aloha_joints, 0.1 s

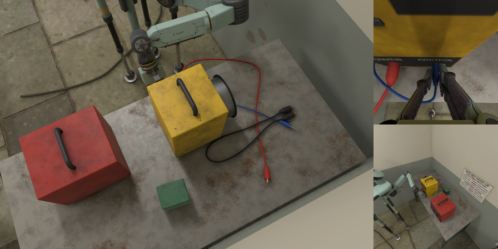R joints -3 111 78 125 97 92 -99, 509 -387 66, 48 -21 -85, -41 -91 0, 15. Torso joints 564. Base. Camera 904 -691 1082, -23 26 -94, 77 63 -1
[-0.058, 1.936, 1.363, 2.175, 1.700, 1.613, -1.726, 0.12, 0.564, 0.000, 0.000, 0.000]

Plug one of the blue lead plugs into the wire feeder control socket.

[-0.060, 1.940, 1.361, 2.190, 1.709, 1.613, -1.741, 0.00, 0.564, 0.000, 0.000, 0.000]
